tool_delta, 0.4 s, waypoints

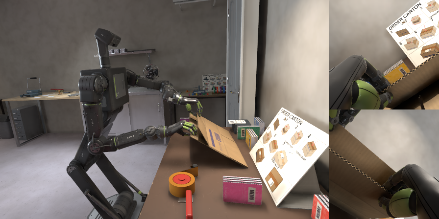R 127 376 968, 83 54 -12, 54 -84 -3, 0, tips 15 47 122, 19 59 125, 4 59 124, -12 59 121, -28 58 109. L 185 317 1130, 46 88 -10, -86 47 19, 0, tips 16 -35 122, 21 -47 124, 4 -46 124, -12 -46 122, -28 -49 109. Base. Camera 528, -2 23 97, 100 7 0

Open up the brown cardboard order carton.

R499505496501500496501t506534477i500475488m501493497r500496499l501498499 L500496493499500499500t503465482i497524486m501514491r500502499l500500500 B500500500
